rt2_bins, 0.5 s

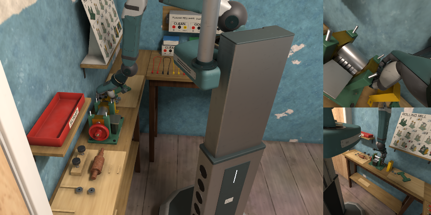R 332 449 114, 9 2 -100, 46 89 6, 24, tips 15 19 124, 15 71 126, 6 45 63. Base. Camera -791 652 890, 74 -33 -58, -39 -92 2

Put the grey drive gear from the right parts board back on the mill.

0 128 128 128 128 128 128 137 128 115 128 127 143 129 128 128 133 128 128 128
